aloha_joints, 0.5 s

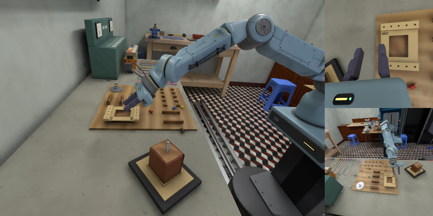R joints 13 66 30 61 131 -13 30, 875 36 100, 75 16 -64, 18 -98 -4, 32. Torso joints 502. Base. Camera 811 526 377, -11 -85 -51, -99 7 9
[0.223, 1.144, 0.530, 1.060, 2.285, -0.232, 0.517, 0.44, 0.502, 0.000, 0.000, 0.000]

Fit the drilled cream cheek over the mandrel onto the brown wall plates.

[0.123, 1.215, 0.363, 0.912, 2.332, -0.323, 0.684, 0.44, 0.502, 0.000, 0.000, 0.000]
